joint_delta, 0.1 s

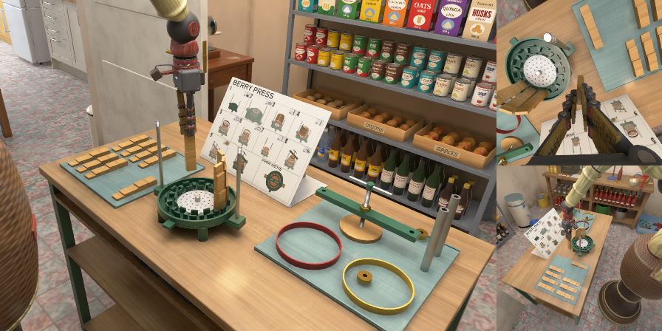R joints -24 38 15 92 -1 33 23, 605 249 209, 3 0 -100, -2 100 0, 7. Torso joints 393. Base. Camera 314 -773 678, 37 79 -48, 91 -40 4

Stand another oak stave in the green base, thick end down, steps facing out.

R527478499506484514731493 B500500500
